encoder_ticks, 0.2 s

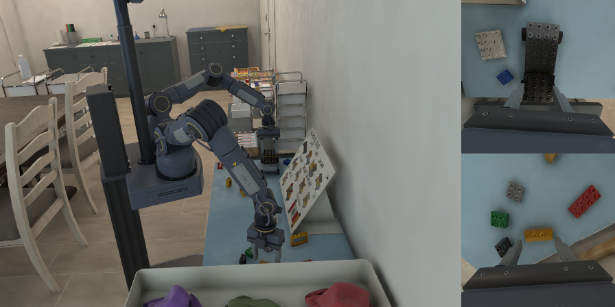R joints 78 45 22 101 -57 28 -59, 257 -543 47, 0 0 -100, 69 -73 0, 67. L joints 16 71 29 68 -55 58 -83, 586 164 81, -3 -6 -100, -92 40 0, 57. Torso joints 588. Base. Camera -108 -1428 883, 26 87 -42, 94 -32 -7
2932,2556,2295,3202,1403,2372,1382,67,2233,2861,2373,2821,1427,2705,1102,57,588,0,0,2048

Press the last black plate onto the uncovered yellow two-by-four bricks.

2932,2557,2295,3202,1403,2372,1382,67,2233,2868,2370,2817,1425,2702,1101,46,588,0,0,2048
